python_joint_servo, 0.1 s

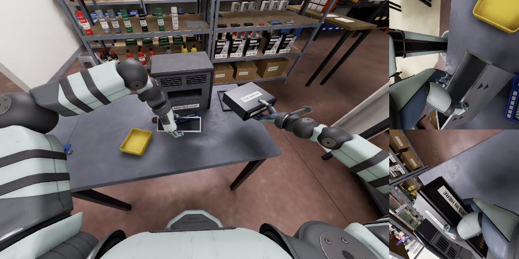R joints 67 85 110 116 18 3 90, 567 -301 182, 85 44 29, 24 16 -96, 47, tips 13 25 103, 25 85 105, 4 85 105, -11 85 103. L joints 114 29 84 97 73 -31 149, 486 54 148, 53 -45 -72, 80 -1 60, 48, tips 11 -10 104, 19 -70 105, 4 -71 105, -10 -72 102. Torso joints 691. Base. Camera 132 -5 567, 61 -2 -79, -4 -100 0
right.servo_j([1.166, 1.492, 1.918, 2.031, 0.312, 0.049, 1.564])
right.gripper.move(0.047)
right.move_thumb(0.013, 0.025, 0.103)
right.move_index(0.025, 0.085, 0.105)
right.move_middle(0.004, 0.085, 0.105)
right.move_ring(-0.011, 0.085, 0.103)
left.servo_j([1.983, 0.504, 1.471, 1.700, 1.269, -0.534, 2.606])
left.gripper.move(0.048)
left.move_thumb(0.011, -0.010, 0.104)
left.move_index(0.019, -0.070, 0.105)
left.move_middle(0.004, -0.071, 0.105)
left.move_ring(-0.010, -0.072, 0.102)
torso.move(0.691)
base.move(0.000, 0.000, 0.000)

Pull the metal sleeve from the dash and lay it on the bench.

right.servo_j([1.159, 1.497, 1.916, 2.037, 0.279, 0.050, 1.560])
right.gripper.move(0.032)
right.move_thumb(0.017, 0.057, 0.086)
right.move_index(0.024, 0.067, 0.107)
right.move_middle(0.003, 0.067, 0.105)
right.move_ring(-0.011, 0.072, 0.104)
left.servo_j([2.092, 0.306, 1.254, 1.465, 1.272, -0.864, 2.600])
left.gripper.move(0.034)
left.move_thumb(0.012, -0.047, 0.094)
left.move_index(0.018, -0.047, 0.101)
left.move_middle(0.003, -0.056, 0.102)
left.move_ring(-0.010, -0.066, 0.102)
